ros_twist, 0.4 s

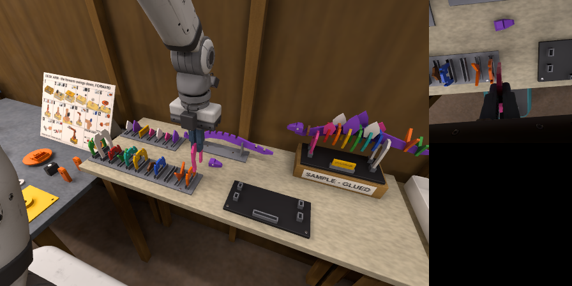R 478 16 143, -1 1 -100, 0 -100 -1, 5. Base. Camera 109 -178 471, 74 29 -61, 37 -93 1

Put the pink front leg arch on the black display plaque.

twist: {linear: {x: 0.009, y: -0.220, z: -0.046}, angular: {x: 0.00, y: 0.00, z: 0.00}}
gripper: {position: 0.000}
cmd_vel: {linear: {x: 0.000, y: 0.000}, angular: {z: 0.000}}
